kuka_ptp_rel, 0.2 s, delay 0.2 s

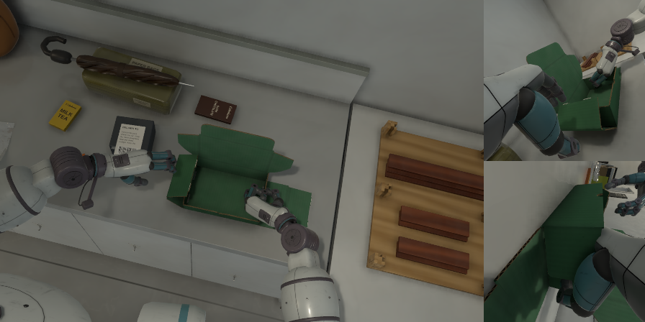R joints -9 40 2 107 89 -31 -127, 568 -381 37, 87 -10 -48, 11 99 0, 0, tips 24 44 133, 29 62 134, 8 56 78. L joints 35 39 -52 115 63 -33 -19, 535 -60 134, 19 -45 -87, -35 80 -49, 77, tips 22 -9 153, 29 -106 154, 6 -107 155. Torso joints 560. Base. Camera 31 -229 1342, 43 -5 -90, 7 -99 9

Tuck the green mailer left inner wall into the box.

R: PTP_REL {A1 0.01, A2 0.21, A3 -0.17, A4 0.02, A5 0.08, A6 0.22, A7 0.07}
R: GRIP(0.4)
L: PTP_REL {A1 0.61, A2 0.19, A3 -1.20, A4 -2.00, A5 6.20, A6 2.86, A7 -6.16}
L: GRIP(54.8)
L: SET_thumb({thumb_x 0.1, thumb_y 1.1, thumb_z 0.0})
L: SET_index({index_x 0.0, index_y 0.9, index_z 0.0})
L: SET_middle({middle_x 0.0, middle_y 1.2, middle_z 0.1})
